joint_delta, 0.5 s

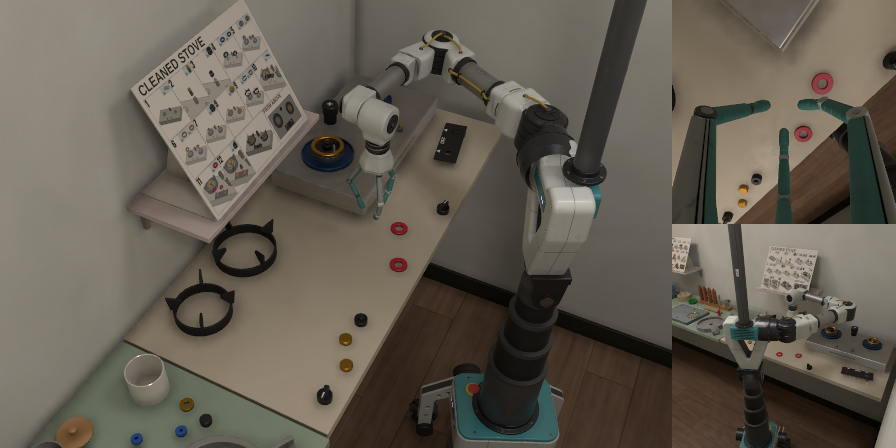R joints 96 60 -90 118 -88 93 75, 415 -211 124, 2 -1 -100, -95 30 -2, 45, tips 0 -29 199, 25 14 200, -25 14 200. Torso joints 375. Base. Camera 458 1172 1434, 3 -71 -70, -100 -4 0

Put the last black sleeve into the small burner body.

R483279483458490470679499t500500500i500500500m499500500 T502 B500500500
